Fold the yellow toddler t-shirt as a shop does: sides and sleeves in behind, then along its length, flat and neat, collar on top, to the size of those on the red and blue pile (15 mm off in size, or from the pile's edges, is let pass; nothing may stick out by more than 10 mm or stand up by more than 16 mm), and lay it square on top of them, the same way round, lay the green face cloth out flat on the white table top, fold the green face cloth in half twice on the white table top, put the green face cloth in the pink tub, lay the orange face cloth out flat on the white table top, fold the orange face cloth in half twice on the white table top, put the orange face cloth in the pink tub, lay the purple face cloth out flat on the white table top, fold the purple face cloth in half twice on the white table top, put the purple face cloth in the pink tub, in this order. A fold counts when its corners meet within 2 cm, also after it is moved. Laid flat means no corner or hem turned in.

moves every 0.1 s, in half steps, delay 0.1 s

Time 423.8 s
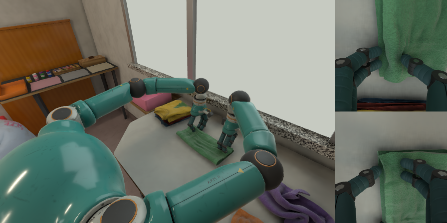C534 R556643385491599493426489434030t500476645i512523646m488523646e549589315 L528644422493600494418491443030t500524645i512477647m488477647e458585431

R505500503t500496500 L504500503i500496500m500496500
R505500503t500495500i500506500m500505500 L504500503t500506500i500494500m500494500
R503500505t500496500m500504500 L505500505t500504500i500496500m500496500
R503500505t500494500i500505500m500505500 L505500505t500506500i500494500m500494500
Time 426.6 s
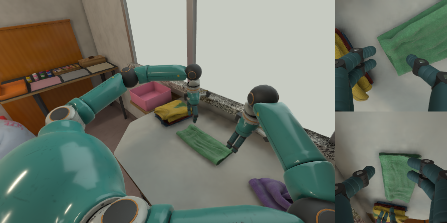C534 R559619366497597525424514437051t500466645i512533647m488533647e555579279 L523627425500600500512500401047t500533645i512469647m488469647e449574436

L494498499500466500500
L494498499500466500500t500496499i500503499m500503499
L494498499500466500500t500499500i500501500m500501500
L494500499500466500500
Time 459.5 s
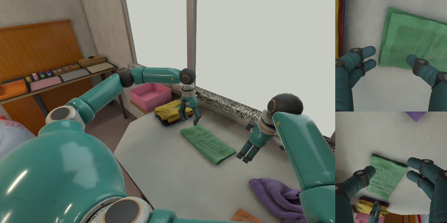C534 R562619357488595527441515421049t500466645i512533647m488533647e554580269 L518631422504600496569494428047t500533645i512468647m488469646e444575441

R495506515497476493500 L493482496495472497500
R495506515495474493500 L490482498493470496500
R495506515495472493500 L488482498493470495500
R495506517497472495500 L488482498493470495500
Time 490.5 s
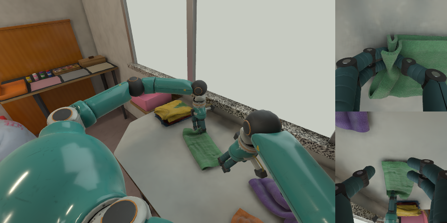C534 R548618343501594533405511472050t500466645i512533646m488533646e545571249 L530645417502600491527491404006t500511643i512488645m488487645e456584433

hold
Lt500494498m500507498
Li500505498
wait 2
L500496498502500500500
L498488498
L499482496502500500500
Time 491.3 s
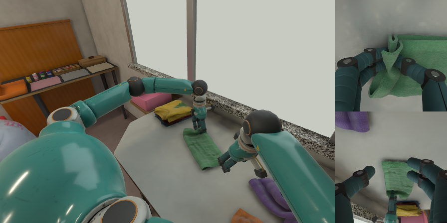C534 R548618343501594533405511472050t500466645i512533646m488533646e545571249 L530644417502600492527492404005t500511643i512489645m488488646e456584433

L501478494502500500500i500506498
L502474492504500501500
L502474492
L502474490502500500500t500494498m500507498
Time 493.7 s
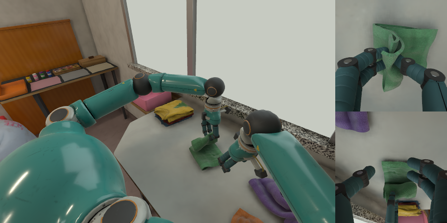C534 R548618343501594533405511472050t500466645i512533646m488533646e545571249 L537629388500600500527500404005t500511643i512489646m488488646e468574415

L503518486
L502518490
L502516492
L501508494
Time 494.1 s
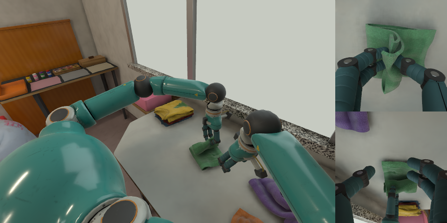C534 R548618343501594533405511472050t500466645i512533646m488533646e545571249 L538633385500600500527500404005t500511643i512489646m488488646e469576414

hold
hold
hold
L503500496
L504500491
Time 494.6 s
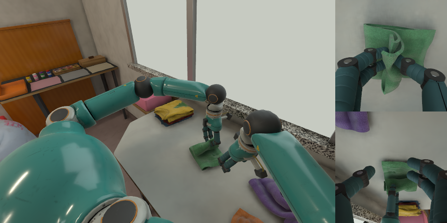C534 R548618343501594533405511472050t500466645i512533646m488533646e545571249 L538633385500600500527500404005t500511643i512489646m488488646e470577414

L503502484
L504502482
L504500480
L506500481
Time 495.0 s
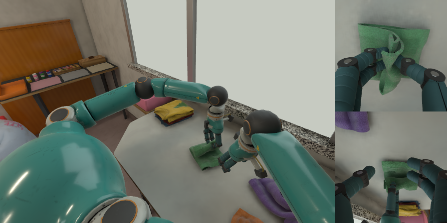C534 R548618343501594533405511472050t500466645i512533646m488533646e545571249 L539634381500600500527500404005t500511643i512489646m488488646e471577412

L505500485
L502500488
L502500492
hold
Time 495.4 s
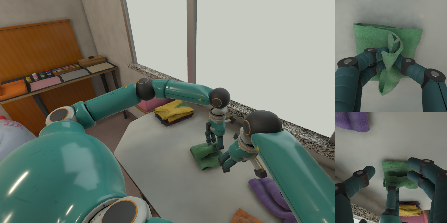C534 R548618343501594533405511472050t500466645i512533646m488533646e545571249 L540634378500600500527500404005t500511643i512489646m488488646e472577409

hold
hold
L499504506
L496506507
L496510507
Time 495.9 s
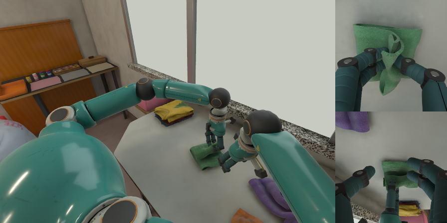C534 R548618343501594533405511472050t500466645i512533646m488533646e545571249 L540634378500600500527500404005t500511643i512489646m488488646e472577409

L499510506
L499512504
L500512500
L501512496
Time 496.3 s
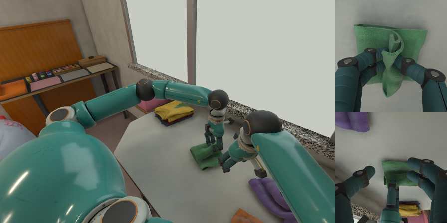C534 R548618343501594533405511472050t500466645i512533646m488533646e545571249 L539636380500600500527500404005t500511643i512489646m488488646e472578410

L501510494
hold
hold
hold
L499494504
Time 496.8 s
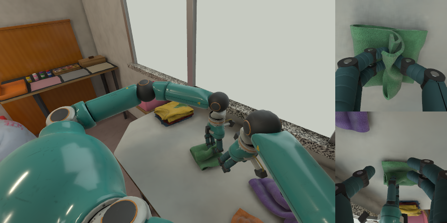C534 R548618343501594533405511472050t500466645i512533646m488533646e545571249 L539638379500600500527500404005t500511643i512489646m488488646e472579410

L498484510
L497478514
L495476517
L494474521
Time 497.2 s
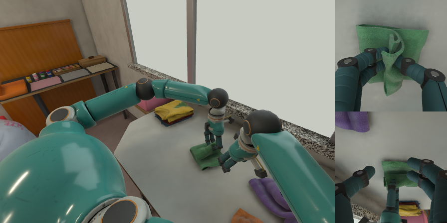C534 R548618343501594533405511472050t500466645i512533646m488533646e545571249 L539635381500600500527500404005t500511643i512489646m488488646e471578411

L495474524
L495476524
L495478526
L493480525
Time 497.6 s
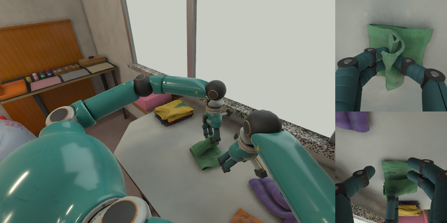C534 R548618343501594533405511472050t500466645i512533646m488533646e545571249 L538629386500600500527499404005t500511643i512489646m488488646e469575414

L493482525
L495486524
L496490518
L498494512
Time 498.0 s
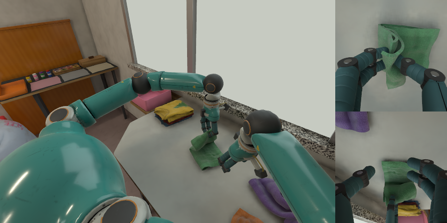C534 R548618343501594533405511472050t500466645i512533646m488533646e545571249 L536626391500600499527499404005t500511643i512489646m488488646e467573417

hold
hold
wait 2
L501504494
L502506490
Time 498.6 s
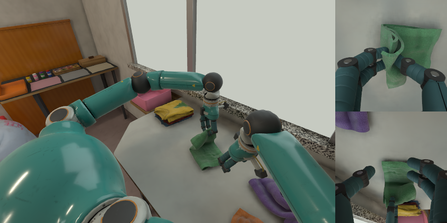C534 R548618343501594533405511472050t500466645i512533646m488533646e545571249 L536625392500600500527500404005t500511643i512489646m488488646e466573418

L502510488
L502512488
L503516486
L505516487
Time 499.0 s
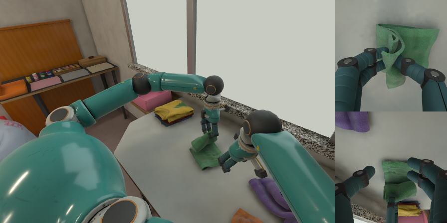C534 R548618343501594533405511472050t500466645i512533646m488533646e545571249 L537628390500600500527500404005t500511643i512489646m488488646e467574416

L505518487
L503518486
L503518484
L503516484
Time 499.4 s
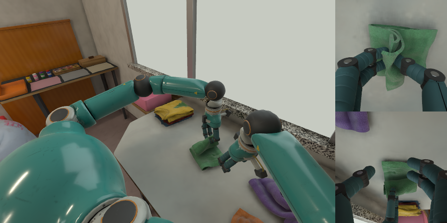C534 R548618343501594533405511472050t500466645i512533646m488533646e545571249 L537631386500600500527500404005t500511643i512489646m488488646e469576415

L503512484
L505508485
L505504487
L504504489
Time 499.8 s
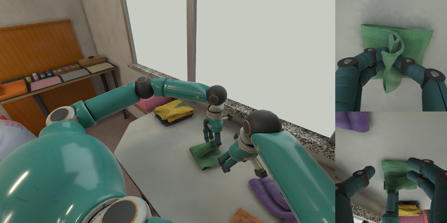C534 R548618343501594533405511472050t500466645i512533646m488533646e545571249 L538634383500600500527500404005t500511643i512489646m488488646e470577413

L502502492
hold
hold
hold
L501498496
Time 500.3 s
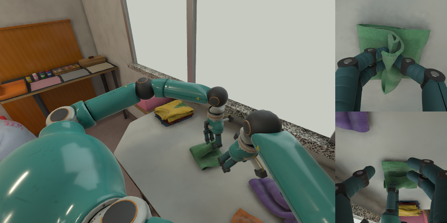C534 R548618343501594533405511472050t500466645i512533646m488533646e545571249 L539634382500600500527500404005t500511643i512489646m488488646e471578412

L503498495
L504500493
L502500492
hold
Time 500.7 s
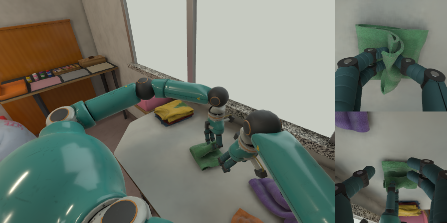C534 R548618343501594533405511472050t500466645i512533646m488533646e545571249 L539634381500600500527500404005t500511643i512489646m488488646e471578411

hold
hold
L500506498
L501510496
L501514496
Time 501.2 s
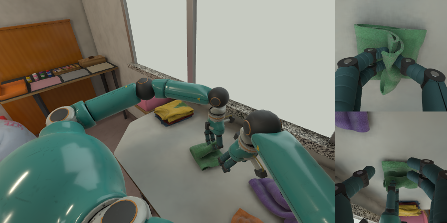C534 R548618343501594533405511472050t500466645i512533646m488533646e545571249 L539634380500600500527500404005t500511643i512489646m488488646e471578410

L501516496
L501518494
L504516493
L503514495
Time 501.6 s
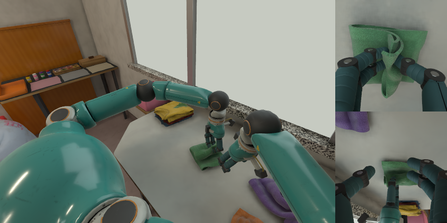C534 R548618343501594533405511472050t500466645i512533646m488533646e545571249 L539638379500600500527500404005t500511643i512489646m488488646e472580410

L501512496t500494498
L501506496t500496499i500504499m500505498
L501502494t500503501i500498500m500499500
L501500494t500507502i500494501m500495501
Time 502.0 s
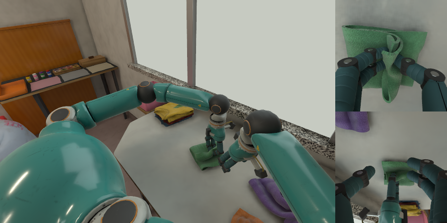C534 R548618343501594533405511472050t500466645i512533646m488533646e545571249 L540640378500600500527500404005t500511644i512489646m488488646e473581409

L503500495t500508502i500494501m500495501
L503500495t500510501i500492501m500492500
L501500494t500505500i500496500m500496500
L501500494t500505500i500494500m500494500
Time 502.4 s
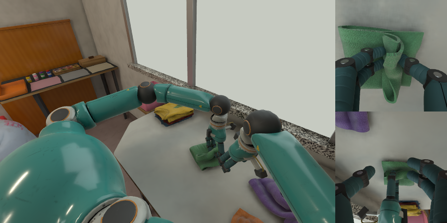C534 R548618343501594533405511472050t500466645i512533646m488533646e545571249 L540640376500600500527500404019t500519646i512483647m488483647e473581408

L501500494
L501500494t500505500i500495500m500495500
L501500494t500503500
L501500494t500505500i500495500m500495500
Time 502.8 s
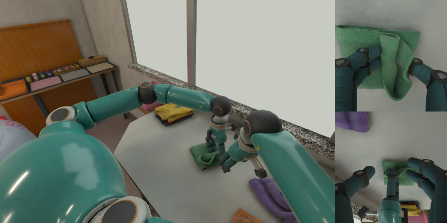C534 R548618343501594533405511472050t500466645i512533646m488533646e545571249 L541640375500600500527500404030t500524646i512477647m488477647e474581407

L501500494t500503500
L501500494t500505500i500494500m500494500
L501500494t500503500i500497500m500497500
L501500494t500505500i500495500m500495500
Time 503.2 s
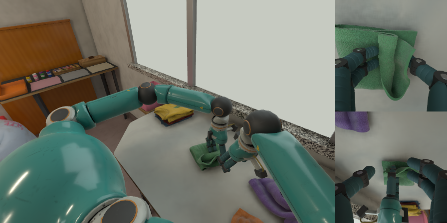C534 R548618343501594533405511472050t500466645i512533646m488533646e545571249 L541640374500600500527500404040t500529646i512472647m488472647e474581406

L503500495
L503500495t500506500i500494500m500494500
L501500494t500503500i500497500m500497500
L501500494t500506500i500494500m500494500
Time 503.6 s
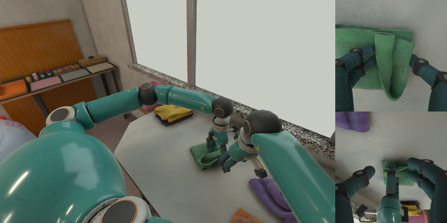C534 R548618343501594533405511472050t500466645i512533646m488533646e545571249 L541640373500600500527500404049t500534646i512467647m488467647e475581405

L501500494t500503500i500496500m500496500
L501500494t500506500i500494500m500494500
L501500494
hold
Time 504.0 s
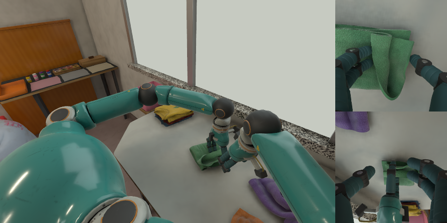C534 R548618343501594533405511472050t500466645i512533646m488533646e545571249 L542640371500600500527500404060t500539646i512462647m488462647e475581404

hold
hold
L503500496t500499500i500501500m500501500
L506498491t500496500i500503500m500503500
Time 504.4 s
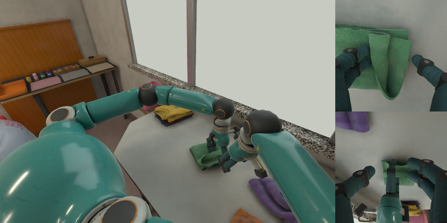C534 R548618343501594533405511472050t500466645i512533646m488533646e545571249 L542640371500600500527500404065t500542646i512460647m488460647e475581404

L506498489t500497500
L504500491t500497500
L502500490t500493499i500506499m500505499
L504500491t500495500i500505500m500505500
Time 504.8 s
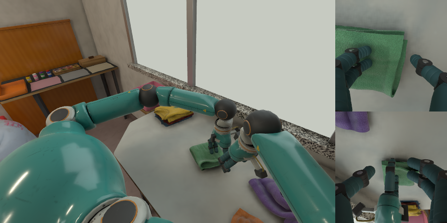C534 R548618343501594533405511472050t500466645i512533646m488533646e545571249 L543640369500600500527500404060t500539646i512462647m488462647e476581401

L504498491t500499500i500501500m500501500
L504498491t500496500i500503500m500504500
L502500490t500497500i500503500
L502500490i500502500m500502500
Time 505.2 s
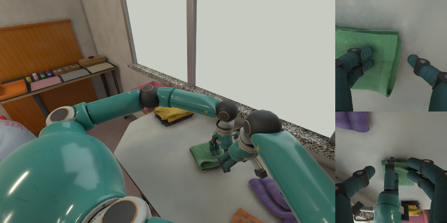C534 R548618343501594533405511472050t500466645i512533646m488533646e545571249 L544640367500600500527500404052t500535645i512466647m488465647e477581399

L502500490t500494499i500505499m500505499
L502500490t500495500i500505500m500505500
L504500491
L504500491t500496501i500504501m500504501
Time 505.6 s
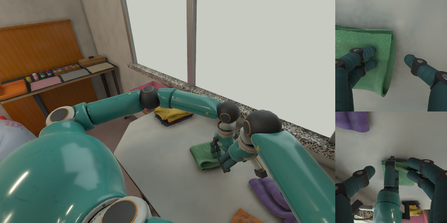C534 R548618343501594533405511472050t500466645i512533646m488533646e545571249 L544640365500600500527500404041t500529645i512470646m488470646e477581397

L502500490i500504500m500504500
L502498490t500497500i500502500m500502500
L502490492t500499500i500502500m500502500
L501482496t500501500
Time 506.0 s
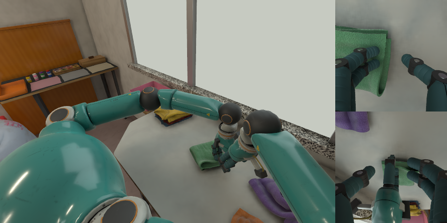C534 R548618343501594533405511472050t500466645i512533646m488533646e545571249 L545640363500600500527500404033t500525646i512474647m488475647e478581395

L500476498t500501500
L500474500t500502500i500499500m500499500
L499474506i500499500m500499500
L498476512t500502500i500498500m500498500
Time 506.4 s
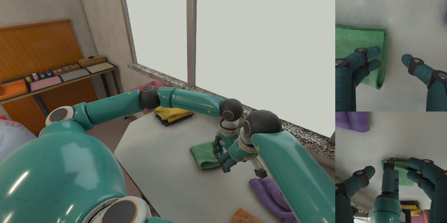C534 R548618343501594533405511472050t500466645i512533646m488533646e545571249 L545635362500600500527500404033t500526646i512475647m488475647e478579394

L496476520i500499500
L495478526t500502500i500498500m500498500
L494482529i500499500
L494484531i500498500
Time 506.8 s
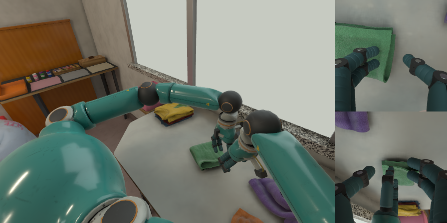C534 R548618343501594533405511472050t500466645i512533646m488533646e545571249 L544630366500600500527500404037t500528646i512474647m488474647e477576397

L492488531i500499500m500499500
L493492527e490488520
L496498518
hold
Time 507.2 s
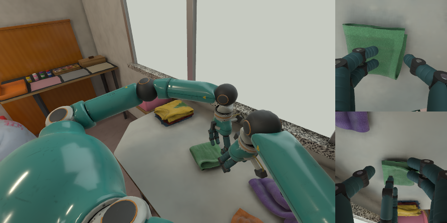C534 R548618343501594533405511472050t500466645i512533646m488533646e545571249 L542627373500600500527500404039t500529646i512472647m488472647e474574402

L500502500
hold
L500500502
L491500513498500500500
L485500526496500499500
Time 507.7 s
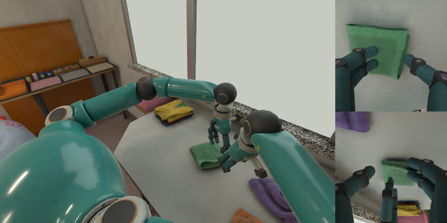C534 R548618343501594533405511472050t500466645i512533646m488533646e545570249 L542627373500600500527500404039t500529646i512472647m488472647e474573403

L481502533494500499500
L478504537492500498500
L476508538490500498500
L476510538490500498500
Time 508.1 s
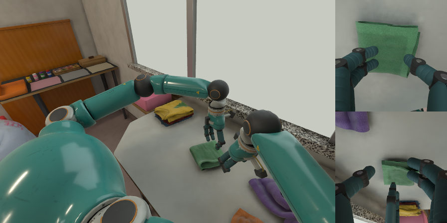C534 R548618343501594533405511472050t500466645i512533646m488533646e545570249 L538627380501600495527495404039t500529646i512472647m488472647e470574412

L477514536490500498500
L479516535490500498500t500501500
L482518529490500498500
L485518524490500498500
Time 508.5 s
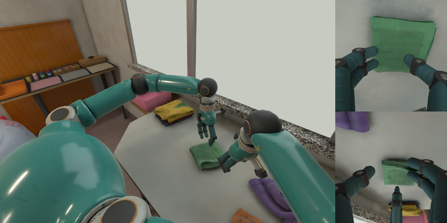C534 R548618343501594533405511472050t500466645i512533646m488533646e545570249 L533630387503599488527488405039t500529646i512472647m488472647e463577423

L488522520490500498500
L491522515491500496500
L495524507492500498500
L498524502494500499500
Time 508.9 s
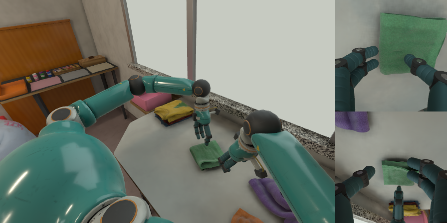C534 R548618343501594533405511472050t500466645i512533646m488533646e545570249 L530635392505598481527480406040t500529646i512472647m488472647e458582430

L500526500
L502528498
L501528496
L501524496
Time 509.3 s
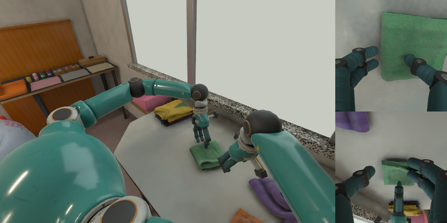C534 R548618343501594533405511472050t500466645i512533646m488533646e545570249 L530641392506597478526478406040t500529646i512472647m488472647e458585431

L500514498
hold
hold
L501500496498500500500t500499500i500501500m500501500
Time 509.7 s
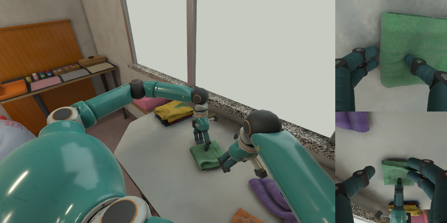C534 R548618343501594533405511472050t500466645i512533646m488533646e545570249 L530644391506597478526478406040t500529646i512472647m488472647e458587431

L501500494496500499500t500496499i500503499m500503499
L503500495t500496500i500504500m500504500
L503500495498500500500t500497499m500503499
L501500494498500500500t500492498i500506499m500506499
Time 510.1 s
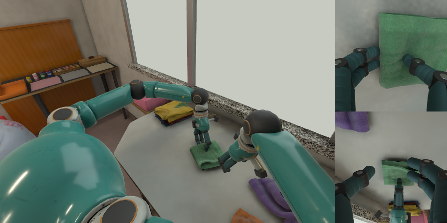C534 R548618343501594533405511472050t500466645i512533646m488533646e545570249 L531644390506597477526476407034t500526645i512475646m488475647e458587431

L501500496t500487496i500510497m500510497
L501498494m500510498
L501496494504500501500t500491497i500508498m500508498
L501498494506500501500t500493498i500506499m500506499
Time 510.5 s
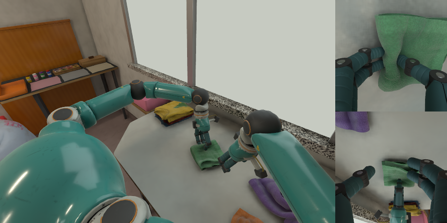C534 R548618343501594533405511472050t500466645i512533646m488533646e545570249 L531643389506597476526475407016t500516642i512483644m488483645e458588430

L501500494506500501500t500494499i500506499m500505499
L501500496508500502500t500494499m500505499
L501498496508500502500t500494499i500506499m500506499
L501498496509500504500
